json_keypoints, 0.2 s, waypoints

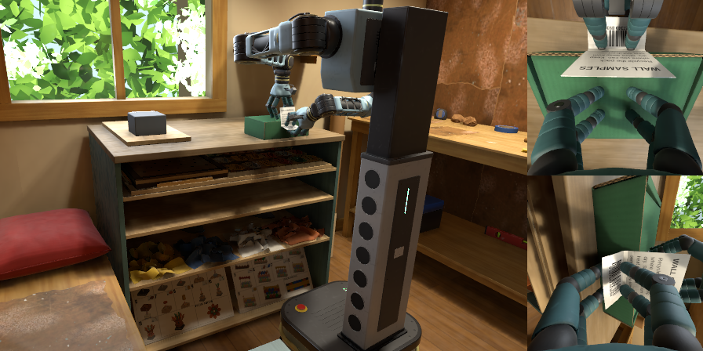R 406 0 901, 87 -2 -50, 50 -1 87, 12, tips 19 -14 131, 19 14 131, -19 14 131, -19 -13 131. L 495 -3 936, 4 0 -100, 2 100 0, 28, tips 18 22 131, 19 -22 131, -19 -23 131, -19 23 131. Base. Camera -828 1019 1180, 78 -56 -29, -57 -82 4
{"right": {"points": [301.8, 1.8, 960.6, 397.6, 0.1, 886.7, 413.6, -0.3, 914.4], "thumb": [18.5, -14.0, 131.0], "index": [18.6, 14.2, 131.3], "middle": [-18.6, 14.0, 131.1], "ring": [-18.6, -13.5, 130.8]}, "left": {"points": [490.2, -2.5, 1055.8, 495.8, 21.4, 935.9, 495.0, -26.7, 935.9], "thumb": [18.4, 22.3, 130.7], "index": [18.6, -22.0, 130.7], "middle": [-18.6, -22.6, 131.1], "ring": [-18.6, 22.7, 131.0]}, "base": [0.0, 0.0, 0.000]}

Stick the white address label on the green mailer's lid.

{"right": {"points": [298.6, 2.1, 961.6, 392.6, 0.4, 884.5, 412.2, -0.1, 918.4], "thumb": [18.5, -18.0, 131.0], "index": [18.6, 18.2, 131.3], "middle": [-18.6, 18.0, 131.1], "ring": [-18.6, -18.5, 130.8]}, "left": {"points": [470.7, -1.7, 1054.3, 474.2, 23.2, 934.4, 473.4, -26.7, 934.4], "thumb": [18.5, 24.0, 131.3], "index": [18.6, -23.2, 131.7], "middle": [-18.6, -22.9, 131.2], "ring": [-18.6, 23.1, 131.1]}, "base": [-0.4, 0.0, -0.001]}
